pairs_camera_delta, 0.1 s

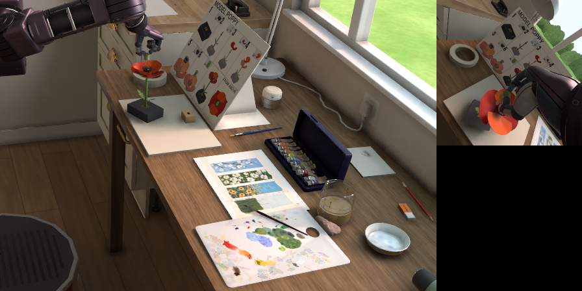R -206 -265 1962, -9 85 52, 76 -28 59, 6, tips 15 25 90, 15 50 92, 6 38 54, -8 36 48, -18 35 44. Base. Camera 992, 10 -85 -51

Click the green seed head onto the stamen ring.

position x=+4 y=+14 z=-17 rotation rx=+0.4 ry=-6.6 rz=-3.5 grip=-6 thumb thumb_x=+0 thumb_y=+7 thumb_z=-3 index index_x=+1 index_y=-8 index_z=-3 middle middle_x=+0 middle_y=+0 middle_z=+0 ring ring_x=+0 ring_y=+0 ring_z=+0 little little_x=+0 little_y=+0 little_z=-1 | base forward=+0 left=+0 turn_left=+0.0
